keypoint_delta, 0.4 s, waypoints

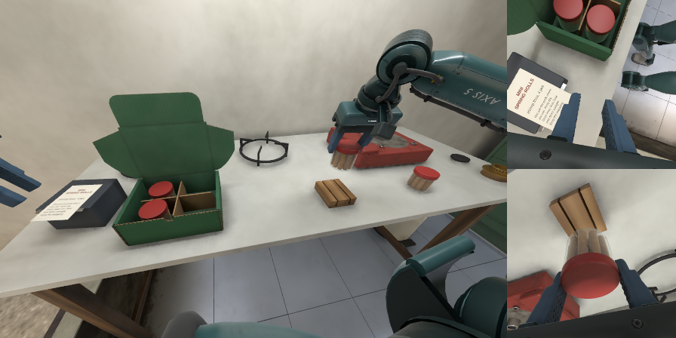R 236 209 387, 1 94 35, -100 1 0, 58. L -392 195 209, 36 92 12, 33 -1 -94, 28. Base. Head -19 36. Camera 374, 0 58 81, 100 0 0

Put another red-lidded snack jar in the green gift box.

R354509473483501505503499495 L500500500 B500500500
